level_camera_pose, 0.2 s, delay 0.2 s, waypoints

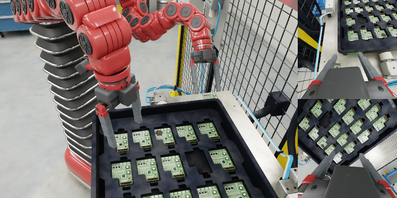R -56 420 389, 9 100 -2, -60 4 -80, 80. L 204 530 683, 10 73 -68, -99 0 -15, 69. Camera 1618, 0 64 77, 100 0 0
R486605347509600498440504420080 L551633421510573432401500485069

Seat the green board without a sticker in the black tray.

R486605347508600498440503420080 L557638432511566425401500485069
